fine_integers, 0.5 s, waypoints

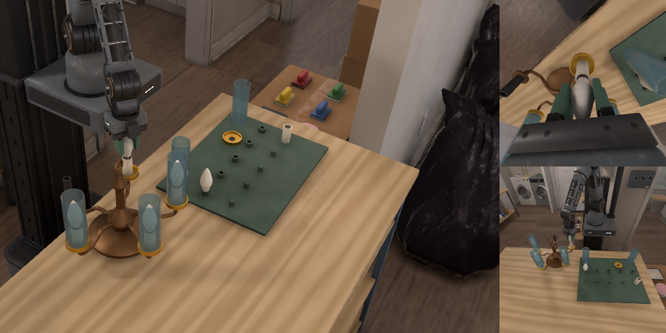R 340 -192 184, 0 0 -100, 43 90 0, 32. Base. Camera 1190 -1239 1259, -33 69 -64, 87 49 9
33963,-19248,18448,6943,30631,13,3250,0,0,0

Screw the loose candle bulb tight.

33961,-19248,18343,6880,30646,14,4750,0,-3,0
